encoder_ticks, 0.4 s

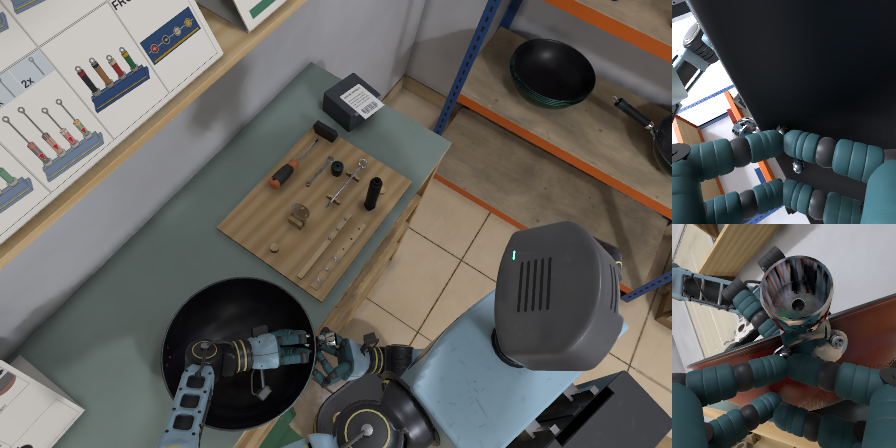R joints -29 -6 -42 88 139 -40 -54, 262 192 62, 53 79 32, 84 -44 -32, 0, tips 19 -5 108, 19 8 109, -19 0 108, -19 -9 120. L joints 74 79 -113 111 -25 65 36, 281 173 86, -32 -89 -32, 48 13 -87, 0, tips 19 7 109, 19 -7 109, -19 -5 107, -19 4 107. Torso joints 727. Base. Camera 105 348 1090, 32 -34 -88, -60 -80 9
1718,1979,1570,3044,3630,1598,1430,0,19,-5,108,19,8,109,-19,0,108,-19,-9,120,2893,2951,766,3313,1763,2784,2462,0,19,7,109,19,-7,109,-19,-5,107,-19,4,107,727,0,0,2048

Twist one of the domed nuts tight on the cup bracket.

1718,1977,1570,3043,3630,1598,1429,0,19,-4,107,19,6,107,-19,-1,107,-19,-7,119,2855,2918,796,3274,1790,2850,2204,0,19,-10,92,19,16,81,-19,16,83,-19,-16,83,727,0,0,2048
